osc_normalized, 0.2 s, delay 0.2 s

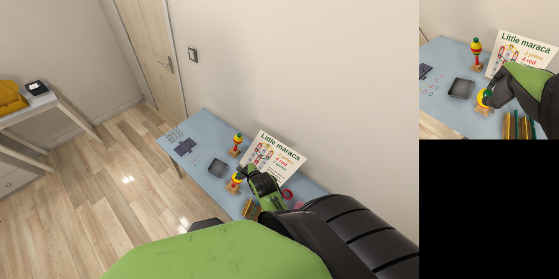R 332 -206 217, 18 39 -90, 62 -75 -21, 11, tips 15 29 124, 15 64 125, 6 45 64, -10 42 56. Base. Head -12 55. Camera 120 -15 863, 56 -12 -82, -21 -98 0

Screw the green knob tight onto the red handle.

[0.003, 0.004, 0.002, -0.254, 0.145, 0.597, 0.65, -0.001, -0.016, 0.001, 0.000, 0.012, 0.001, 0.000, 0.000, 0.000, 0.000, 0.000, 0.000, 0.000, 0.000, 0.000, 0.000, 0.000]
